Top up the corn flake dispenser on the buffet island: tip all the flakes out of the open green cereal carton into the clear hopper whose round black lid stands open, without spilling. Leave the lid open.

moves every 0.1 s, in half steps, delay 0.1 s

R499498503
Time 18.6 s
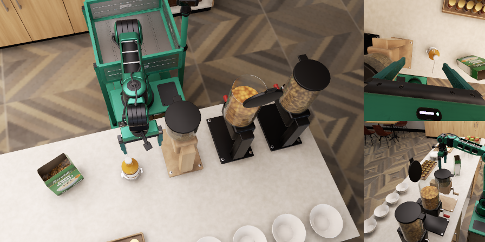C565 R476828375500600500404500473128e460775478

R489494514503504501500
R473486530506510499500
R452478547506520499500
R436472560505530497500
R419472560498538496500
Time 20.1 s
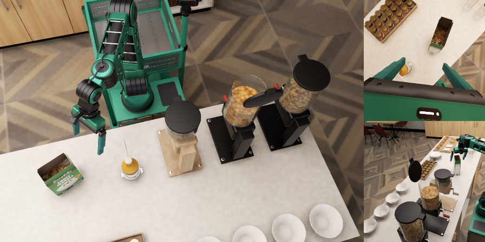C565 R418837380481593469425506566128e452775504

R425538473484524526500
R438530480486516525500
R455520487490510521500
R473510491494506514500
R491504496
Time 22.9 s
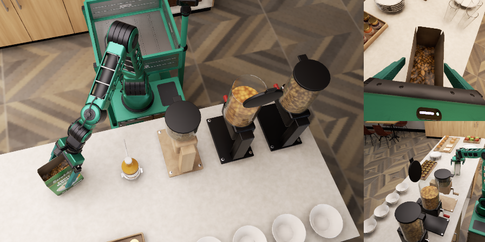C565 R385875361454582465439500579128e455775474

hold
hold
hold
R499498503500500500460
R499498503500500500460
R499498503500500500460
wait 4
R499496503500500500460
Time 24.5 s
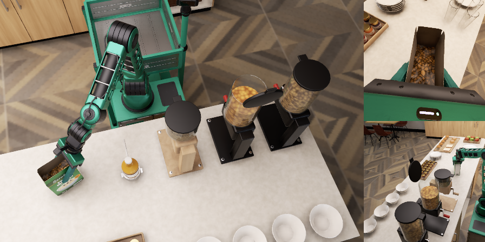C565 R385875361455582465439500579071e455775474

R499498503500500500490
R499498503500500500490
hold
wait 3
R498484501
R498468501501500502500
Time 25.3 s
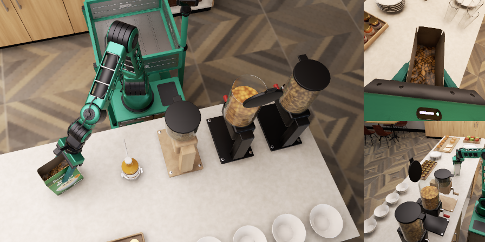C565 R385875361455582465438500579071e455775474

R499442503498500501500
R510418506494500497500
R526398511486502487500
R541392515479504482500
R551386521476504479500
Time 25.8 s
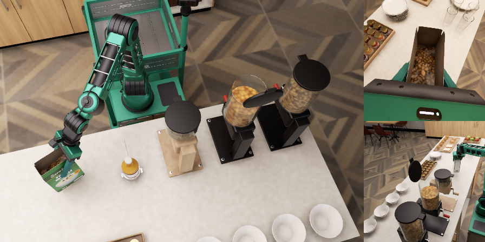C565 R389857362461583461440509579071e454774483

R561384522476500476500
R567384526476496476500
R570388531476494476500e484506560
R575392536479492477500e478508557
R579396536482488478500
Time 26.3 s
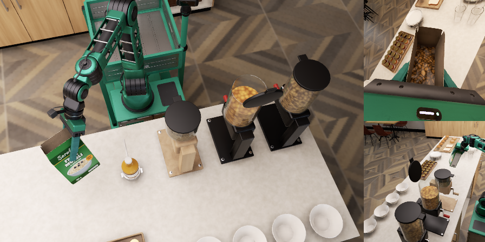C565 R406828369481580444444538574071e452775507

R583404538484484481500
R588402544485480483500
R592406547485478485500
R592412547485476485500
R596412550486472487500
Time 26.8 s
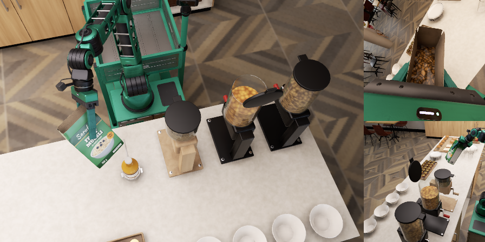C565 R430803379504574433440556558071e444780525

R594414551487470489500
R598418551486468491500
R599420552486468491500
R605420554485466492500
R601424551485466492500
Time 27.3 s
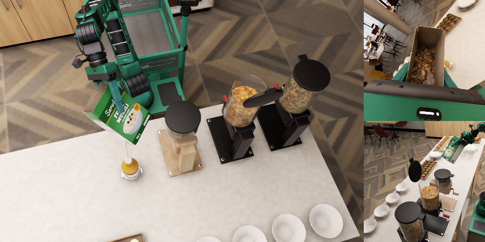C565 R456782393530566431432566533071e429786533

R607428550485466492500
R609430549486466491500
R614436551487466493500
R616440550488466490500
R622446549490466489500
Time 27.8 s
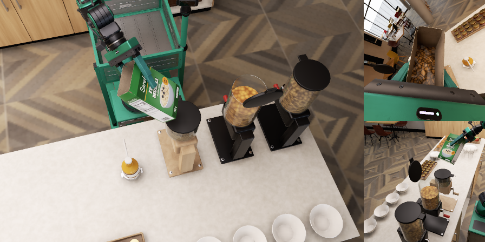C565 R486766405554557438430571504071e416789528

R620450546492468488500
R626454547494470488500
R620460546498474488500
R621466543502476486500
R626472543504478487500
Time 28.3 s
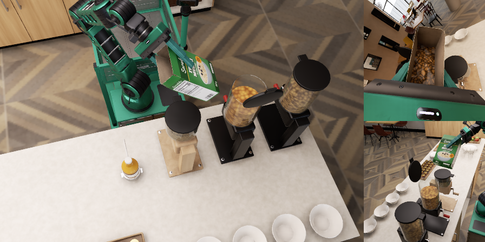C565 R518755417574549454439577483071e412786512

R625478541509480486500
R627486540511484487500
R621494539516488487500
R625500541519490488500
R619506535523494488500
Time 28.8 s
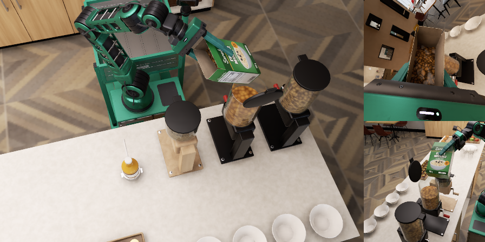C565 R553752427584546473449585485071e421780495

R618508536527498486500
R604510527529504487500
R587508525528506488500
R565506516524506490500
R542502512518506491500
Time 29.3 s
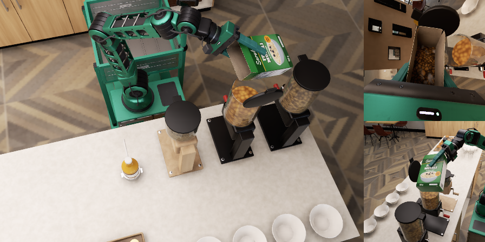C565 R582756434588544483457590507071e436776484

R520498508510504493500
R504494507
hold
hold
R498496505502500495500
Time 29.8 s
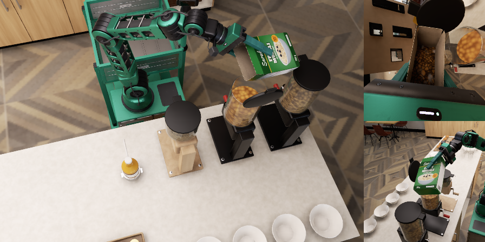C565 R586757434589543484459590514071e440776483

hold
hold
hold
hold
hold
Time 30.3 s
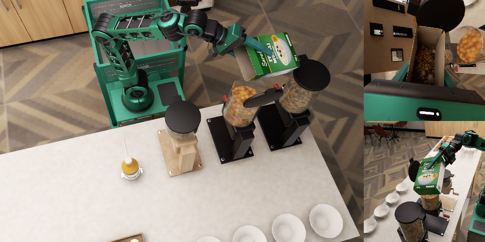C565 R586757434589543484460590514071e439776483

hold
hold
hold
hold
hold
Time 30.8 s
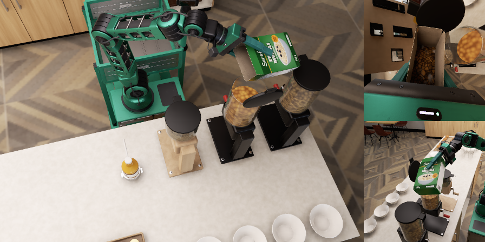C565 R586757434589542484460590514071e439776483

hold
R509498504508504494500
R525500505516508492500
R541504506526512489500
R548504506533514485500
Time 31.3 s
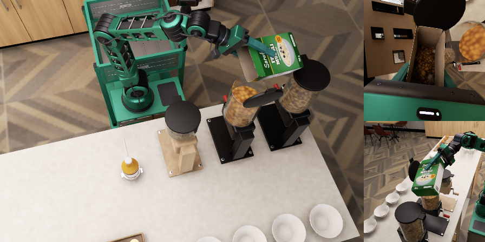C565 R590757434590541484463590524071e441775482

R545506504535516484500
R539504502537516485500
R533506499538516487500
R524506494540516486500
R512502489539516484500
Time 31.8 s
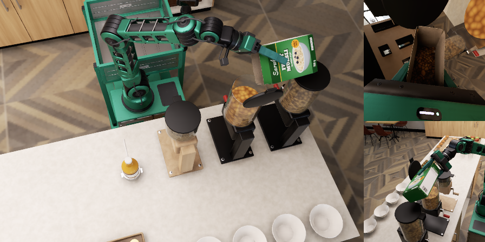C565 R602760433591537483479578559071e448775481

R504500487541516483500
R494498485541514483500
R488492481540512482500
R484490481541510479500
R479488482541510479500
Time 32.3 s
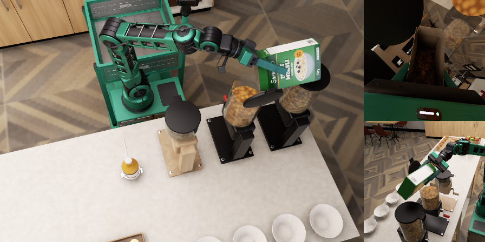C565 R603761427594530484498550587071e447775478

R478488484536506479500
R481488490532502479500e492504480
R482488491525500478500e491504478
R481488494519500481500e488506472
R482490496517498480500e488508468
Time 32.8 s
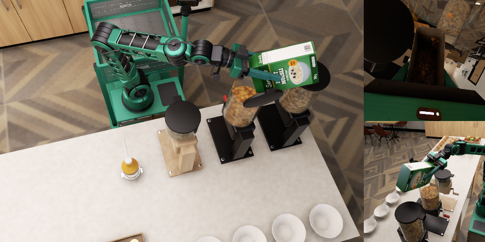C565 R598758422598517489508520598071e440777473

R484492499514496479500e489508465
R481492498512496480500e489510465
R482490500510496481500e489510465
R483492502508494480500
R481492503508494480500
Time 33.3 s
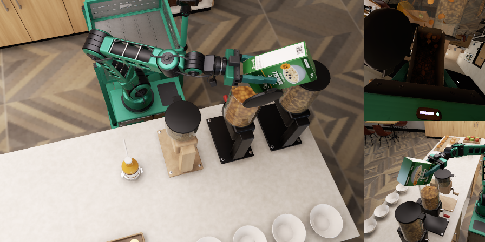C565 R594757420600501493506506600071e432779467

R481492503505496479500
R480492506505496479500
R479494504504496478500
R476492501504496478500
R476492506503496476500
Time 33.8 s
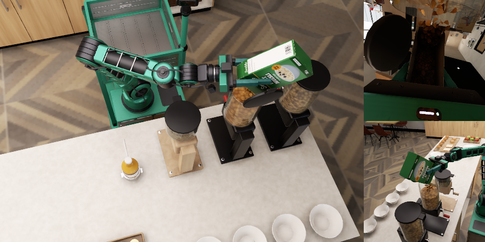C565 R589756420598483497503501600071e425783461

R475492504503498476500
R481494503502500481500
R484494504502500486500
R491494505
hold
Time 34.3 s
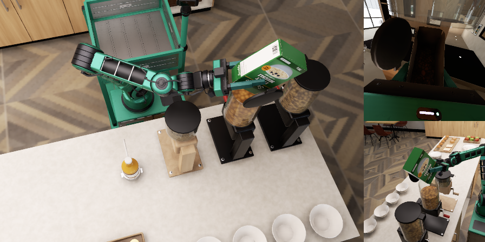C565 R584756420594467498502498600071e421786455

R497492506
hold
R496492505498500496500
R496490509491502500500
R494488514481504503500
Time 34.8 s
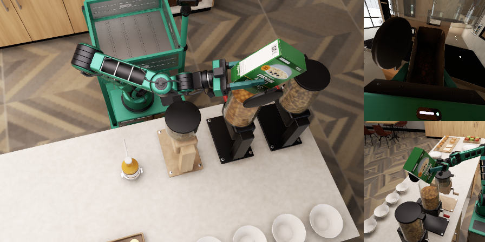C565 R584756420594467498502499600071e421786455

R489480522469506505500
R483478524463508506500
R478478532456508507500
R474480532452510507500
R469484527450510508500
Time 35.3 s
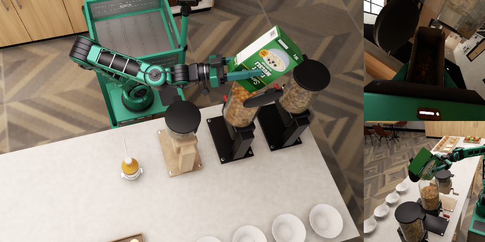C565 R581753425597477502506534594071e418785462

R466490522449510511500
R463496512450510512500
R458500510452508511500
R445502499451510514500
R433506488451512514500
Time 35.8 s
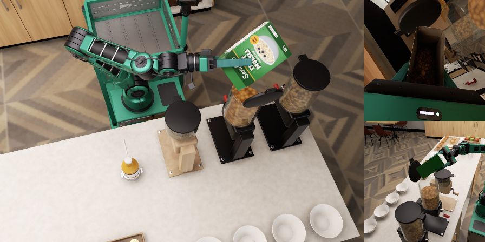C565 R570753429600493501504576565071e413785473

R416508476454516515500
R401510466456518516500
R387510455461520516500
R384514445469524514500
R378518439475528513500
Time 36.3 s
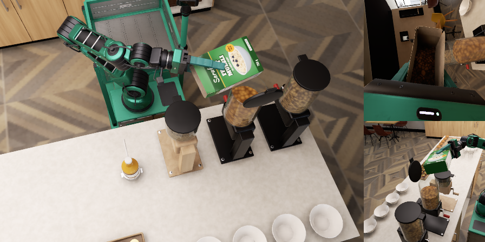C565 R545758419598510484494596527071e402788489

R383522435484530513500
R387526430492532511500
R382530428495536512500
R384534427497536513500
R385538426499536512500
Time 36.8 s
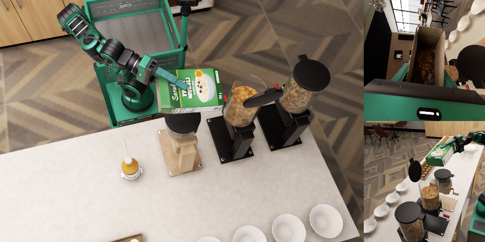C565 R512766400586522454484597517071e398793510

R387540430503536510500
R386544433506536511500
R383548435506538512500
R385552438506536512500
R386556442507534514500
